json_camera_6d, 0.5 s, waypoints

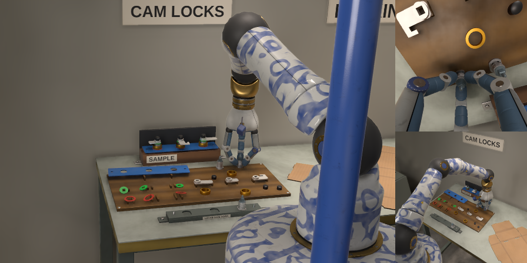R 115 75 1603, -3 94 33, -81 -22 55, 12, tips 0 -15 146, 13 7 147, -11 7 147. Base. Camera 621, 3 -94 -33
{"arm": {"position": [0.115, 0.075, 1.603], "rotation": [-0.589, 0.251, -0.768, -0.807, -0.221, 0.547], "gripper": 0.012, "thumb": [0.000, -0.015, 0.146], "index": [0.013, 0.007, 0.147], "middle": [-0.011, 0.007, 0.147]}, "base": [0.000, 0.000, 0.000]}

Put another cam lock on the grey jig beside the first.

{"arm": {"position": [0.113, 0.064, 1.589], "rotation": [-0.589, 0.251, -0.768, -0.807, -0.221, 0.547], "gripper": 0.000, "thumb": [0.000, -0.003, 0.140], "index": [-0.003, -0.002, 0.137], "middle": [0.004, -0.003, 0.137]}, "base": [0.000, 0.000, 0.000]}
